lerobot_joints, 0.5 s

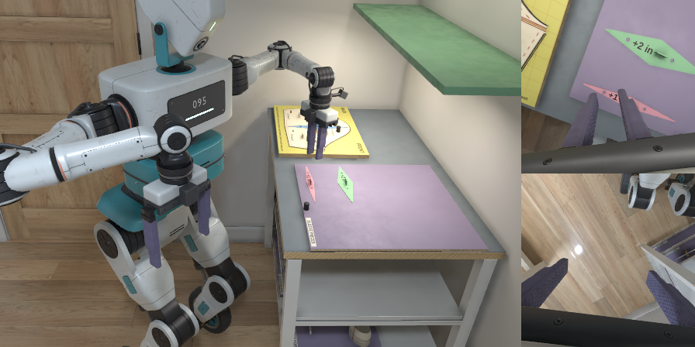R joints 107 66 -91 126 -76 98 -119, 349 -269 167, 0 0 -100, 0 100 0, 128. L joints 98 102 -95 135 -89 94 104, 266 406 89, 0 1 -100, 95 -31 0, 33. Torso joints 294. Base. Camera 941 -781 795, -52 69 -51, 79 62 3
{"right_j1.pos": 107.3, "right_j2.pos": 66.4, "right_j3.pos": -91.2, "right_j4.pos": 126.0, "right_j5.pos": -75.7, "right_j6.pos": 97.7, "right_j7.pos": -119.4, "right_grip.pos": 100, "left_j1.pos": 97.8, "left_j2.pos": 102.4, "left_j3.pos": -94.7, "left_j4.pos": 134.8, "left_j5.pos": -89.3, "left_j6.pos": 93.6, "left_j7.pos": 104.5, "left_grip.pos": 26, "t1.pos": 294.0, "forward.pos": 0.0, "left.pos": 0.0, "turn_left.pos": 0.0}

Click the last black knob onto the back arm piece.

{"right_j1.pos": 107.3, "right_j2.pos": 66.5, "right_j3.pos": -91.2, "right_j4.pos": 126.0, "right_j5.pos": -75.7, "right_j6.pos": 97.7, "right_j7.pos": -119.5, "right_grip.pos": 100, "left_j1.pos": 94.6, "left_j2.pos": 76.6, "left_j3.pos": -93.3, "left_j4.pos": 132.7, "left_j5.pos": -88.4, "left_j6.pos": 90.1, "left_j7.pos": 128.2, "left_grip.pos": 26, "t1.pos": 294.0, "forward.pos": 0.0, "left.pos": -0.1, "turn_left.pos": 0.0}
